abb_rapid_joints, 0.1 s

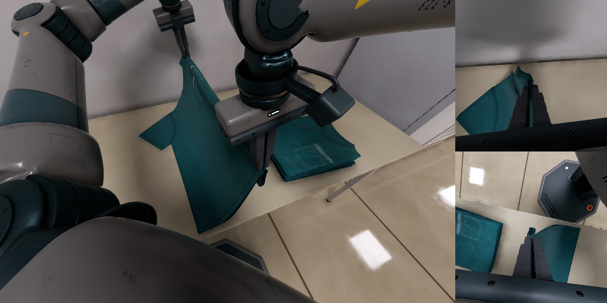R joints 115 2 -78 123 -63 95 74, 324 49 280, 8 -12 -99, -75 65 -14, 4. L joints 107 53 -90 72 85 -93 68, 728 516 279, 26 9 -96, 75 -65 14, 6. Torso joints 603. Base. Head 25 52. Camera 123 35 560, 55 26 -79, 42 -91 0
T_ROB_R: MoveAbsJ [114.6,1.8,-78.3,122.9,-62.9,94.8,74.1], vmax, fine, tool0;
T_ROB_R: g_MoveTo 3.7;
T_ROB_L: MoveAbsJ [106.7,53.5,-90.3,71.9,85.4,-92.7,67.8], vmax, fine, tool0;
T_ROB_L: g_MoveTo 6.3;
Set_torso [602.6];
Set_base [0.0,0.0,0.0];
Set_head [24.9,52.0];

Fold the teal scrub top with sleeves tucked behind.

T_ROB_R: MoveAbsJ [118.5,2.4,-74.8,118.6,-58.0,99.3,69.6], vmax, fine, tool0;
T_ROB_R: g_MoveTo 0.9;
T_ROB_L: MoveAbsJ [110.4,53.6,-88.5,71.0,85.3,-96.3,68.0], vmax, fine, tool0;
T_ROB_L: g_MoveTo 7.2;
